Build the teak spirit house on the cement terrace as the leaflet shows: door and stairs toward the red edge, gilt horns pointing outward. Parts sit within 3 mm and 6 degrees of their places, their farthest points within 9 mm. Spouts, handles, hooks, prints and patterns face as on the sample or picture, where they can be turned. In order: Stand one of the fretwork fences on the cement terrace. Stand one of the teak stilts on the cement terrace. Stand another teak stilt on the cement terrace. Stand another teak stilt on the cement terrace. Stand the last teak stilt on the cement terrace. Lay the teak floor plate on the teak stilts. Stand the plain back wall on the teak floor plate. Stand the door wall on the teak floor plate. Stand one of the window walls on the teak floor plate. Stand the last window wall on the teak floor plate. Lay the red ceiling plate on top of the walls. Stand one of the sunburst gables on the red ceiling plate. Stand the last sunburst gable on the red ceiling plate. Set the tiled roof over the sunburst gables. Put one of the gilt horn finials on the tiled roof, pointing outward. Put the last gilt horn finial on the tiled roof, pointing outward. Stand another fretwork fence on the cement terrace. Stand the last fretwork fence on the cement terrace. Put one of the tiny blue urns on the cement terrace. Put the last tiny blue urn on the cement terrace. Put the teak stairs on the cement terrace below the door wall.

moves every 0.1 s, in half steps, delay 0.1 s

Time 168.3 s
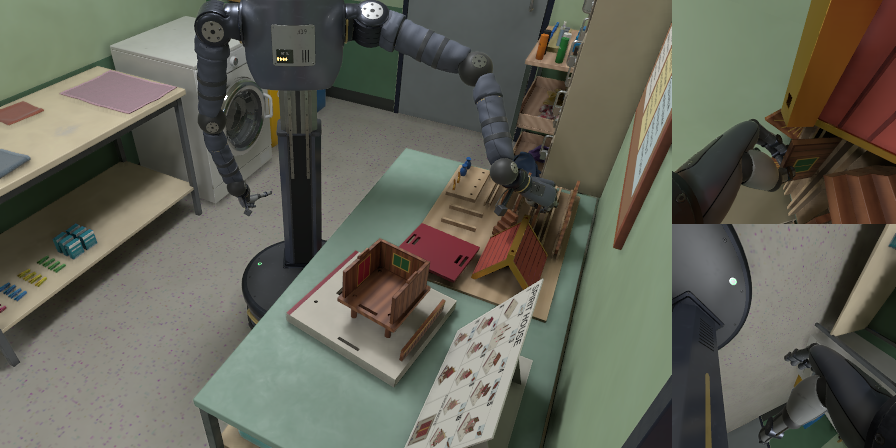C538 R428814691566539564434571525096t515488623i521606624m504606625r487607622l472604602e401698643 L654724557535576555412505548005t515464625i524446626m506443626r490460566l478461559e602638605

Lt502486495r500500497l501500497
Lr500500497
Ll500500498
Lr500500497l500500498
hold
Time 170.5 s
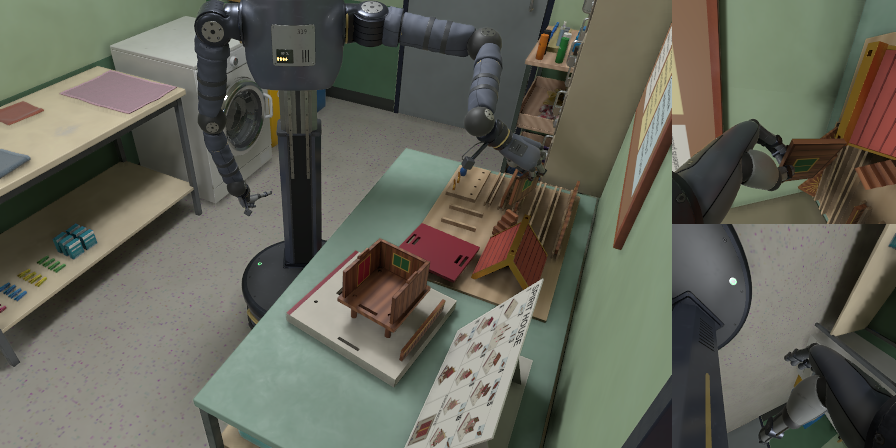C538 R428814691566539564434571525096t515488623i521606624m504606625r487607622l472604602e401698643 L629682539551576541432505574003t515463625i524446626m506443625r490458556l478458551e607624613

L421458445500526500500
L417472443500524500500
L416480439500524500500
L416490439500526500500
L415498440500526500500
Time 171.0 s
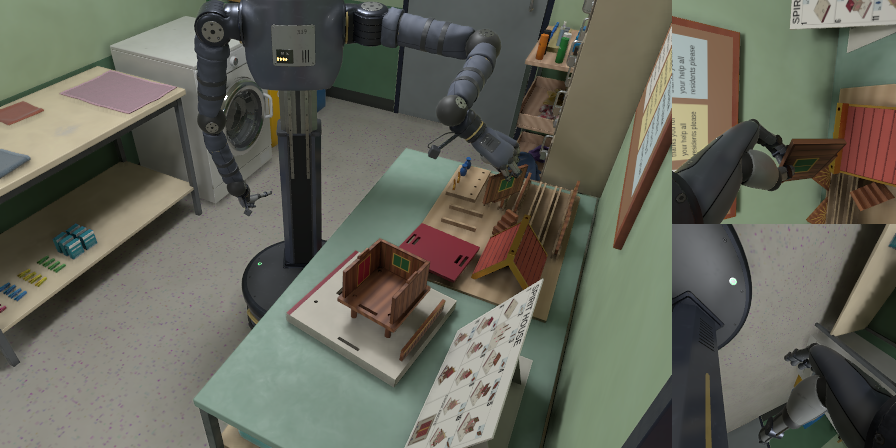C538 R428814691566539564434571525096t515488623i521606624m504606625r487607622l472604602e401698643 L610674524558576530450505586003t515463625i524446626m506443625r490458556l478458551e603622603

L415500440501524501500
L415500440501524501500
L415500440499524501500
L415500440499524501500
L415500440500524500500
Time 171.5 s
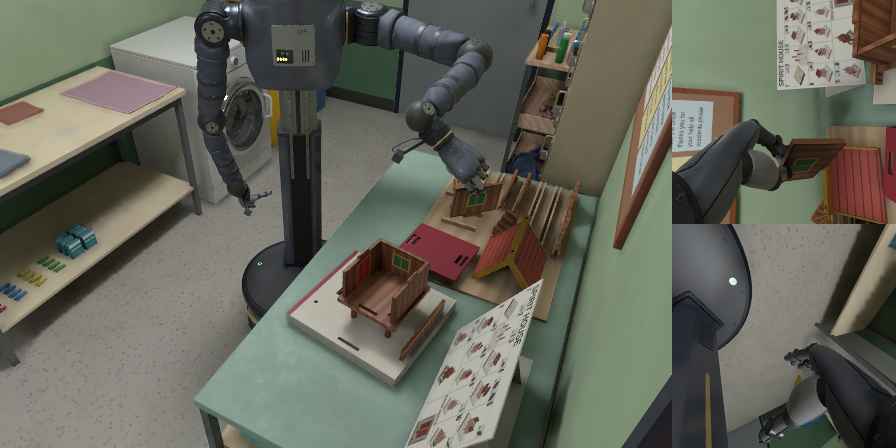C538 R428814691566539564434571525096t515488623i521606624m504606625r487607622l472604602e401698643 L584673505564576514474504596003t515463625i524446626m506443625r490458556l478458551e595624589

L416500442500524500500
L416500442499524501500
L416502442499524501500
L416504442500526500500t503487496r500499500
L417506440500526500500
